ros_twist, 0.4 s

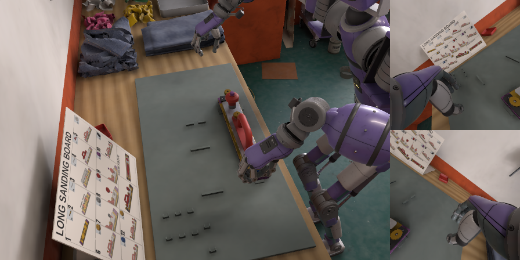R 473 -300 179, 0 0 -100, 100 0 0, 36, tips 15 21 124, 24 72 125, 7 72 125, -10 40 66. L 473 301 177, 0 0 -100, -100 0 0, 37, tips 15 -21 124, 24 -73 125, 6 -72 125, -10 -40 66. Base. Camera 695 855 915, -9 -71 -70, -98 19 -7

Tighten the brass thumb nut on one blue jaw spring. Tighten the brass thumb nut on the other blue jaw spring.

finished: true
